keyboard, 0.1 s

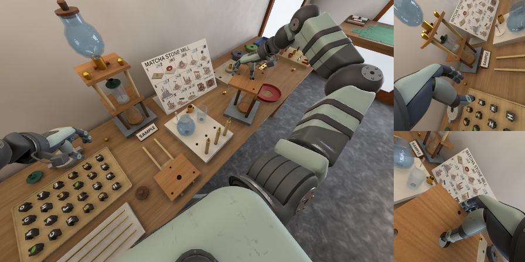R 212 379 550, -1 100 0, -85 -1 52, 68, tips 12 -1 105, 17 81 107, 3 78 105, -10 78 102. L -349 369 173, 1 100 0, 15 0 -99, 40, tips 13 -13 104, 20 -66 105, 5 -66 105, -9 -34 56. Base. Head -32 57. Camera 629, 0 84 54, 100 0 0

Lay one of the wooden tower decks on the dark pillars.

R> d11 f8 w7 x15 L> x1
